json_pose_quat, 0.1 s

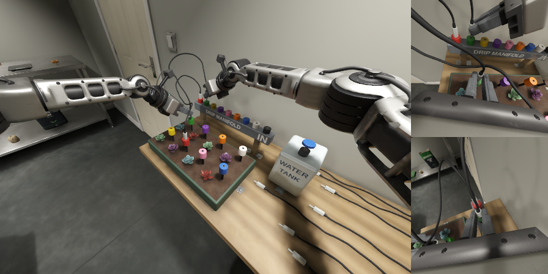R 721 -10 178, 63 44 -65, 58 -82 0, 12. L 625 69 149, 44 -63 -64, -82 -57 0, 12. Base. Head 0 40. Camera 125 0 437, 77 0 -64, 0 -100 0
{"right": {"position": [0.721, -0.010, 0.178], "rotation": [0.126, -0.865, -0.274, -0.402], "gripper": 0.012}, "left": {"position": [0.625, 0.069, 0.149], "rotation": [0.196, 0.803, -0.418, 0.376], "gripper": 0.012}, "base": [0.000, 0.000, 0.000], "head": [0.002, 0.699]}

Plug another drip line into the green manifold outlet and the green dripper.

{"right": {"position": [0.721, -0.010, 0.177], "rotation": [0.127, -0.864, -0.273, -0.403], "gripper": 0.000}, "left": {"gripper": 0.000}, "head": [0.003, 0.700]}
